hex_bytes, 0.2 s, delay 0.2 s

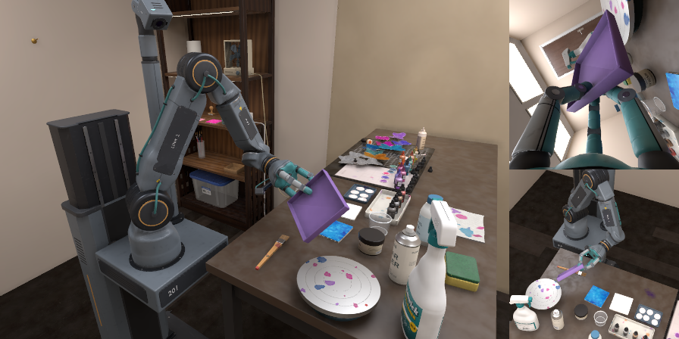R 141 383 753, 57 13 -81, 62 58 53, 0, tips 0 -12 145, 5 3 145, -6 3 146. Camera 545, -1 39 92, 100 2 0

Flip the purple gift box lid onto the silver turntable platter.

86282C8DC82F89C649F6E800800800800800800800800800
